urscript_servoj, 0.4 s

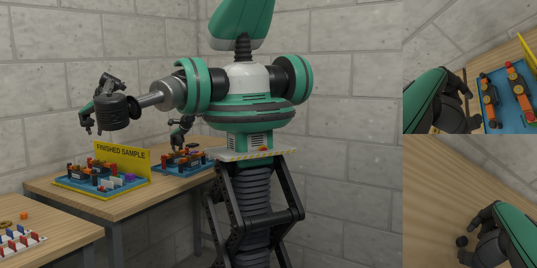R joints 82 3 -107 57 -123 45 -121, 604 74 32, 0 0 -100, 96 26 0, 19, tips 15 23 124, 15 71 125, 6 43 74, -10 40 66, -21 39 60. L joints 113 121 -101 134 56 -82 57, 311 502 225, 0 0 -100, -71 -71 0, 17, tips 15 -24 124, 15 -69 125, 7 -44 74, -10 -40 66, -22 -39 59. Torso joints 331. Base. Camera -1193 642 502, 91 -36 -20, -37 -93 -3
servoj([1.4317, 0.0441, -1.8678, 0.9913, -2.1510, 0.7856, -2.1050]) # right
rq_move(203) # right
set_thumb([0.015, 0.023, 0.124]) # right
set_index([0.015, 0.071, 0.125]) # right
set_middle([0.006, 0.043, 0.074]) # right
set_ring([-0.010, 0.040, 0.066]) # right
set_little([-0.021, 0.039, 0.060]) # right
servoj([1.9731, 2.1144, -1.7625, 2.3388, 0.9777, -1.4300, 1.0035]) # left
rq_move(209) # left
set_thumb([0.015, -0.024, 0.124]) # left
set_index([0.015, -0.069, 0.125]) # left
set_middle([0.007, -0.044, 0.074]) # left
set_ring([-0.010, -0.040, 0.066]) # left
set_little([-0.022, -0.039, 0.059]) # left
set_torso([0.331])
set_base([0.000, 0.000, 0.0000])

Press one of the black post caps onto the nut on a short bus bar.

servoj([1.4140, 0.0313, -1.8741, 0.9639, -2.1589, 0.7695, -2.1042]) # right
set_thumb([0.015, 0.022, 0.124]) # right
set_middle([0.007, 0.044, 0.075]) # right
set_little([-0.021, 0.039, 0.059]) # right
set_index([0.015, -0.069, 0.126]) # left
set_middle([0.006, -0.044, 0.074]) # left
set_little([-0.021, -0.039, 0.059]) # left
